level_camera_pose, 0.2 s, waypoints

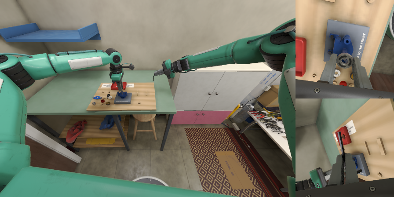R 59 358 620, -81 50 30, 47 87 -16, 4. L -182 413 529, 0 100 0, 1 0 -100, 29. Camera 535, 0 70 72, 100 0 0
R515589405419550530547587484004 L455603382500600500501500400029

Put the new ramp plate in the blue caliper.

R515589405418550530547587484000 L455604382500600500501500400020
